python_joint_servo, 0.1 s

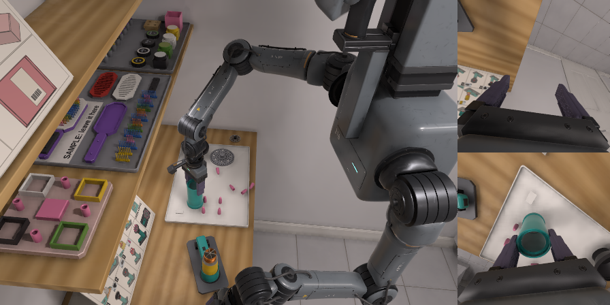R joints 85 38 -123 86 -53 -2 -75, 487 -281 107, 0 0 -100, 56 -83 0, 59. L joints -5 0 5 120 8 -86 -12, 478 301 204, 47 6 -88, -2 100 6, 94. Torso joints 723. Base. Camera 515 698 1175, -11 -73 -67, -99 12 4
right.servo_j([1.481, 0.671, -2.149, 1.506, -0.934, -0.031, -1.314])
right.gripper.move(0.059)
left.servo_j([-0.089, 0.005, 0.086, 2.089, 0.134, -1.501, -0.216])
left.gripper.move(0.094)
torso.move(0.723)
base.move(0.000, 0.000, 0.000)

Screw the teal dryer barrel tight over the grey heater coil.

right.servo_j([1.537, 0.688, -2.128, 1.578, -0.992, -0.029, -1.289])
right.gripper.move(0.049)
